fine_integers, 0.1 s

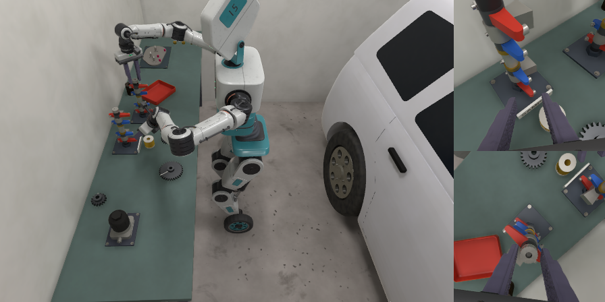R 571 -154 261, 0 0 -100, 80 61 0, 39. L 529 108 114, 55 -32 -77, -50 -87 0, 43. Base. Camera 172 1151 1129, -6 -67 -74, -100 4 4
57123,-15418,26076,13933,28140,-14,3876,52944,10843,11402,27023,-7249,9772,4303,0,0,0

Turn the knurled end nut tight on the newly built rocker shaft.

57122,-15419,26076,7113,30583,-8,3876,52949,10854,11401,27022,-7247,9773,4303,-1,-3,-4
